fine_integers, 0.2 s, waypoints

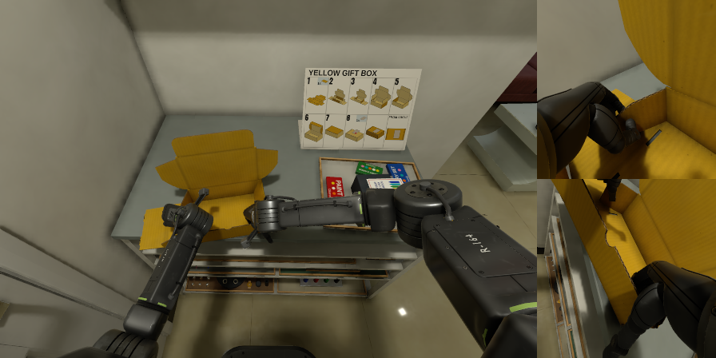R 470 36 799, -2 -14 -99, 81 58 -10, 67, tips 6 -22 97, 17 57 107, 3 59 105, -10 63 102, -31 101 74. L 530 276 790, 47 1 -88, -16 -98 -9, 0, tips 18 -30 90, 16 -42 91, 6 -38 53, -9 -36 47, -18 -35 42. Base. Camera 126 0 1457, 63 0 -78, 0 -100 0
47021,3631,79905,14018,27565,-2094,6723,638,-2203,9721,1736,5706,10666,332,5854,10508,-982,6284,10206,-3054,10124,7417,52965,27594,79016,-29844,2768,-7448,0,1836,-2966,8964,1629,-4157,9052,589,-3785,5282,-856,-3596,4714,-1826,-3527,4244,0,0,0

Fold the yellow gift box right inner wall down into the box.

47189,3361,80002,12932,28165,-2413,6331,660,-2228,9705,1744,5715,10646,330,5764,10500,-1026,6143,10184,-3051,10128,7413,53010,27616,78283,-29874,2734,-7355,37,1745,-4666,7985,2033,-2654,7958,587,-3735,5327,-905,-3543,4690,-1765,-3457,4309,-4,-3,-2
